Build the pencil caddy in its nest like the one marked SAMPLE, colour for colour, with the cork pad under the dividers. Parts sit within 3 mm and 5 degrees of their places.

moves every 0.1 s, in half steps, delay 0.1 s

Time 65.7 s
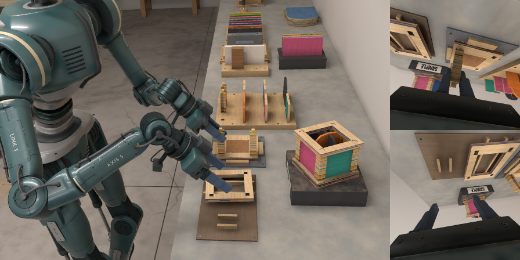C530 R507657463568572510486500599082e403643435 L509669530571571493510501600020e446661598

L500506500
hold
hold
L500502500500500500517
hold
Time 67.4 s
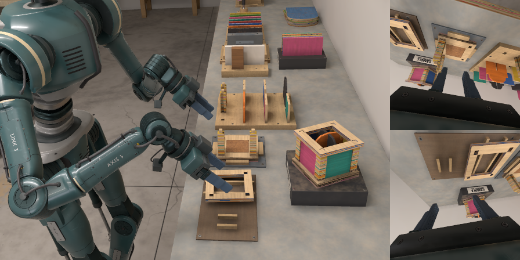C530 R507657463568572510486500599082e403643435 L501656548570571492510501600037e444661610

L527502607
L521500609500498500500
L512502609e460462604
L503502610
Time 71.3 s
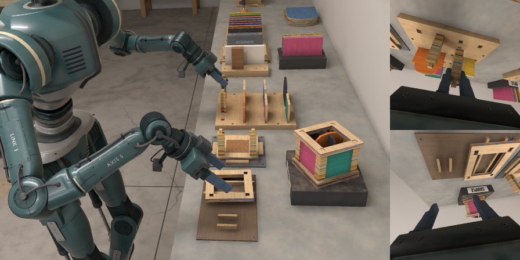C530 R507657463568572510486500599082e403643435 L516662613569572493510500599019e419637661

L514418457500528500500
L517440447500534500500
L518464445500538500500
L517478443498538501500
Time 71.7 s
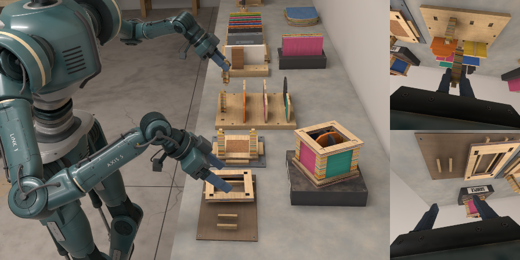C530 R507657463568572510486500599082e403643435 L518646605566572481528499596019e429628665

L516490446497538499500
L516498446499538498500
L515504444500538500500
L515508444500538500500
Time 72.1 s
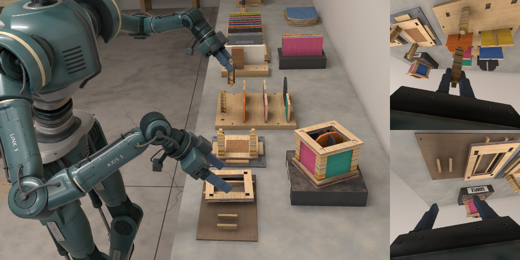C530 R507657463568572510486500599082e403643435 L522644593558572463553500585019e438623665

L514512445500538500500
L515512447500538500500
L514512445500538500500
L514514445500538500500
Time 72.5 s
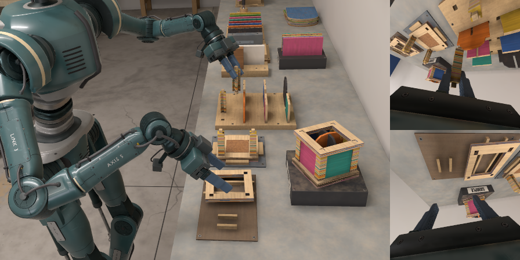C530 R507657463568572510486500599082e403643435 L525646582546573449575500567019e446626659

L512514446499536498500
L513514448499536498500
L513514448500538500500
L513516448500538500500
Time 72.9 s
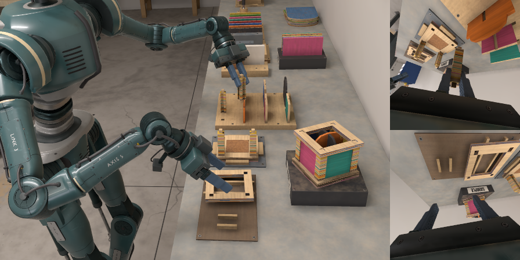C530 R507657463568572510486500599082e403643435 L527649570531573438590499544019e455631650

L511520449500538500500
L511522449500536500500
L511526449500536500500
L511532449499538498500
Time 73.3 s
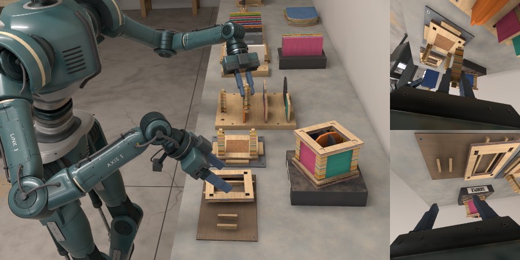C530 R507657463568572510486500599082e403643435 L530652560512573433598500518019e464634639

L510540454499534498500
L509548464500528500500
L507548477502518499500
L503542489
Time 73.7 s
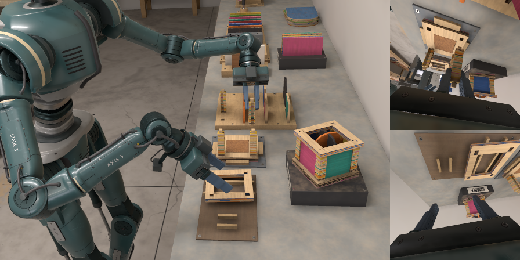C530 R507657463568572510486500599082e403643435 L532660550495573431600500493019e471635626

L501528497
L498514501500500500500
L500502500
hold
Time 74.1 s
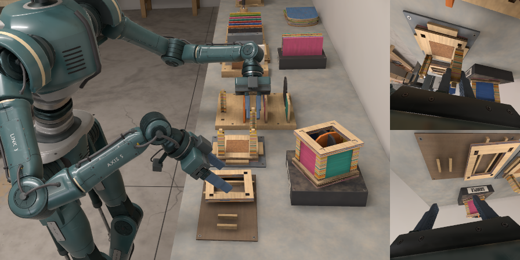C530 R507657463568572510486500599082e403643435 L532667549493573432599499489019e471636624

hold
L500500500
L500502500
L499504498500502500500
L497508499
L500510500
